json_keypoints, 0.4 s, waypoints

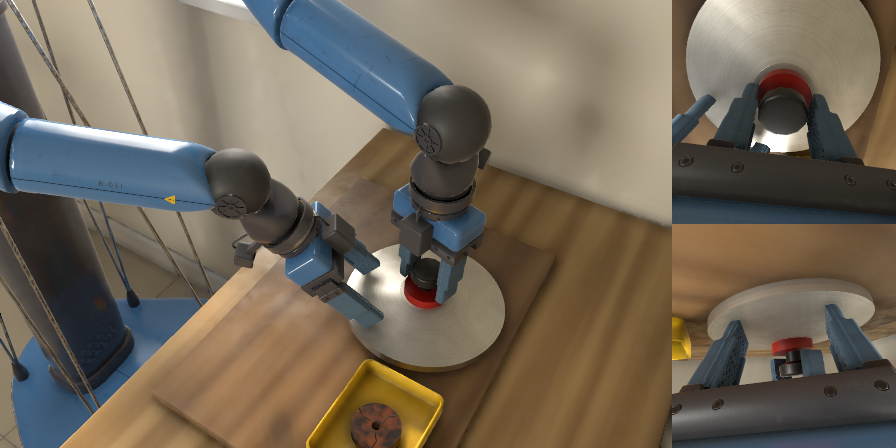R 521 26 42, 57 31 -76, -48 88 0, 75. L 585 63 64, 0 1 -100, 95 -32 0, 48. Base. Camera 726 -430 627, -35 64 -69, 88 48 0
{"right": {"points": [452.7, -11.3, 133.5, 544.1, -15.2, 42.4, 498.3, 68.2, 42.6]}, "left": {"points": [585.0, 62.4, 183.9, 617.2, 52.1, 63.9, 553.1, 74.0, 64.0]}, "base": [0.0, 0.0, 0.000]}

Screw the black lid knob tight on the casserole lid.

{"right": {"points": [453.0, -10.9, 127.4, 543.4, -15.6, 35.3, 497.5, 67.9, 35.3]}, "left": {"points": [587.6, 63.2, 183.4, 617.3, 78.4, 63.2, 556.7, 48.0, 63.5]}, "base": [0.2, 0.1, 0.000]}
